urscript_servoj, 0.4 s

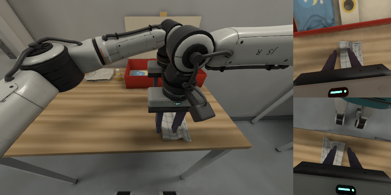R joints 111 28 -91 120 -70 88 -91, 328 -68 858, 0 0 -100, -3 100 0, 45. L joints 99 -4 -86 62 89 -94 69, 520 -70 855, 14 0 -99, 4 -100 1, 45. Torso joints 195. Base. Head 0 43. Camera 153 0 1169, 73 0 -68, 0 -100 0
servoj([1.9322, 0.4867, -1.5933, 2.0876, -1.2237, 1.5416, -1.5809]) # right
rq_move(166) # right
servoj([1.7324, -0.0758, -1.4944, 1.0893, 1.5590, -1.6463, 1.2031]) # left
rq_move(166) # left
set_torso([0.195])
set_base([0.000, 0.000, 0.0000])
set_head([-0.0008, 0.7493])

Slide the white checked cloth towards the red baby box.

servoj([1.9237, 0.4763, -1.5997, 2.0853, -1.2354, 1.5336, -1.5750]) # right
servoj([1.7266, -0.0697, -1.4967, 1.0948, 1.5551, -1.6423, 1.2020]) # left
